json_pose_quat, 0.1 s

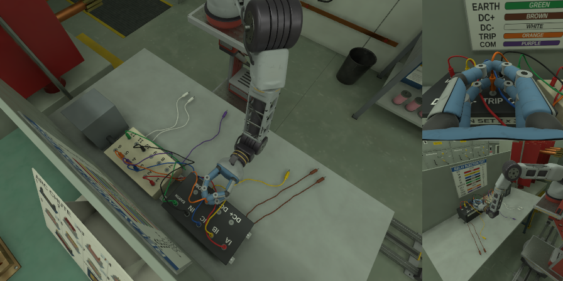R 752 407 160, 100 1 0, 1 -100 0, 0, tips 18 -5 146, 18 5 145, -18 10 145, -18 -11 145. Base. Camera 862 500 830, -36 -28 -89, -64 77 1
{"arm": {"position": [0.752, 0.407, 0.160], "rotation": [0.001, -0.707, -0.003, -0.707], "gripper": 0.000, "thumb": [0.018, -0.005, 0.146], "index": [0.018, 0.005, 0.145], "middle": [-0.018, 0.010, 0.145], "ring": [-0.018, -0.011, 0.145]}, "base": [0.000, 0.000, 0.000]}

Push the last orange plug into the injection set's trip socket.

{"arm": {"position": [0.751, 0.406, 0.152], "thumb": [0.018, 0.028, 0.122], "index": [0.018, -0.039, 0.108], "middle": [-0.018, -0.033, 0.113], "ring": [-0.018, 0.033, 0.112]}}
